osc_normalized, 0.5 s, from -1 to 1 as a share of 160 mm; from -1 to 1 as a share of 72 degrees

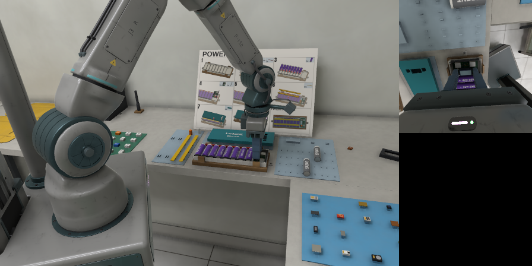R 493 194 39, 0 0 -100, -46 -89 0, 34. Base. Camera 221 -528 501, 13 88 -46, 98 -19 -8

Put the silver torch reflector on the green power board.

[-0.014, 0.030, 0.122, 0.000, 0.000, 0.000, 0.37, 0.000, 0.000, 0.000]
